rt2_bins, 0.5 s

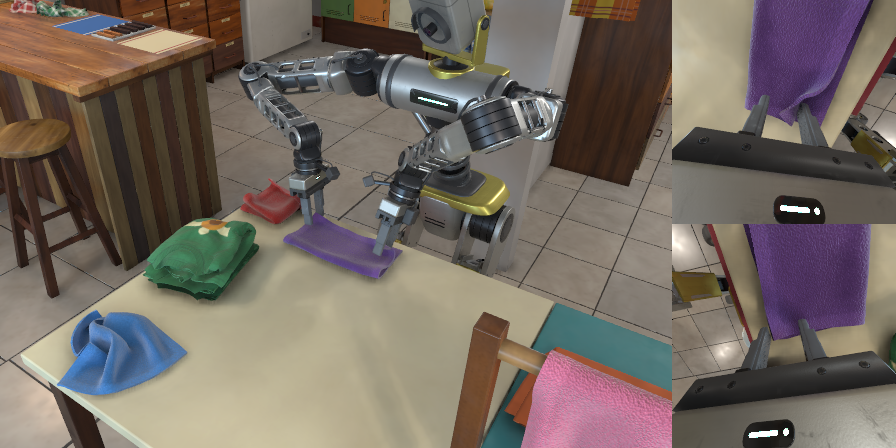R 281 -210 868, 5 15 -99, 100 7 6, 40. L 302 6 877, 38 -10 -92, -92 -6 -37, 40. Base. Camera 1223 538 1659, -67 -48 -56, -59 81 1

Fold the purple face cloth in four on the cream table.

0 126 128 128 128 128 128 163 129 128 128 128 128 128 161 128 128 128
